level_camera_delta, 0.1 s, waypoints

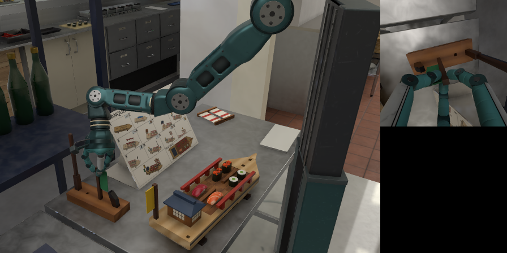R -287 676 977, -15 98 8, -30 -13 95, 11, tips 0 -13 152, 13 8 152, -11 6 152. Base. Camera 831, 1 46 89, 100 -2 0

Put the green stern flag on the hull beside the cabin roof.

R500479500500500500489t500504498i495496497m504497498 B500500500
